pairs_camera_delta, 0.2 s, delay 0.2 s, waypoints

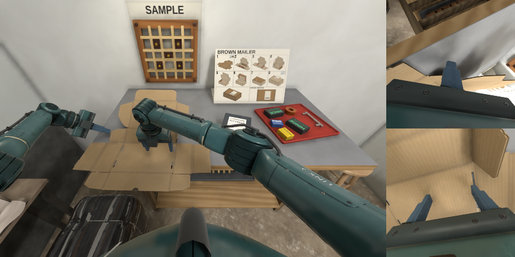R -137 79 609, 1 62 78, 100 3 -4, 86. L -401 10 697, 58 31 75, 29 -94 17, 0. Base. Head 0 42. Camera 1349, 0 -74 -67

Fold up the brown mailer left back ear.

R: position x=-2 y=+11 z=+10 | L: position x=+2 y=+2 z=+2 rotation rx=-0.5 ry=+1.1 rz=+0.3 | base forward=+0 left=+0 turn_left=+0.0 | head pan=+0.6 tilt=-0.1
